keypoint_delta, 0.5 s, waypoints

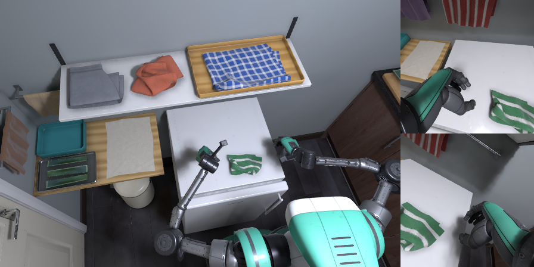R 427 1223 569, -19 97 12, -12 -15 98, 35, tips 15 22 124, 21 72 125, 4 72 125, -13 73 122, -27 74 110. L 113 1206 519, 50 86 14, 63 -25 -73, 34, tips 15 -22 124, 21 -71 125, 4 -71 125, -12 -72 121, -27 -74 109. Base. Camera 1360, 4 88 47, 100 -4 0

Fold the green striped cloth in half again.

R520503514483497497488499497m500501500r500499500l500500500 L605522547401547488439514503t500500500l500500500 B500500500
